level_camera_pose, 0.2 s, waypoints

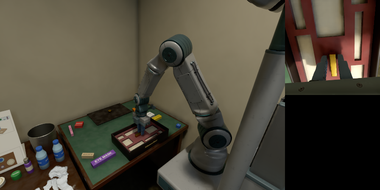R 0 575 731, 0 100 0, 65 0 -76, 22. Base. Camera 638, 1 41 91, 100 -2 0
R500644433500600500565500424022 B500500500

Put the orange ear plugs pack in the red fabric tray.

R499639438500600500564500423022
